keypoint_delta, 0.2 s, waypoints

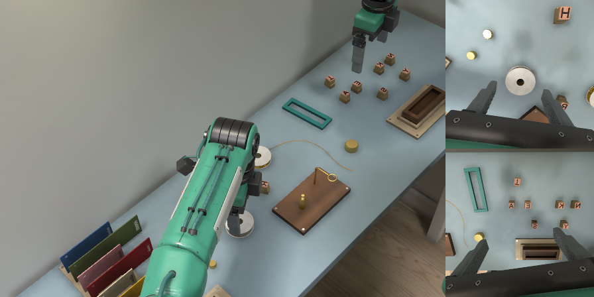R 265 829 978, 0 100 0, 59 0 81, 110. L -32 929 640, 1 100 0, 22 0 98, 76. Camera 1785, -5 76 65, 100 7 0

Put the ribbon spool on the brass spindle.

R500500500500500500500500500 L498532501
